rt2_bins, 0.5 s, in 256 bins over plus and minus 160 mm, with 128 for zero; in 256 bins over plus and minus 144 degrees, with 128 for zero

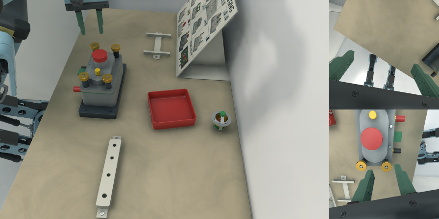R 400 -202 196, 1 -1 -100, -99 13 -1, 40. L 468 76 235, 0 0 -100, 0 -100 0, 110. Base. Camera 338 -941 661, 26 61 -75, 94 -33 5

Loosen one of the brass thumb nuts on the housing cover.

0 129 140 118 128 128 120 163 130 132 127 128 128 128 0 128 128 128
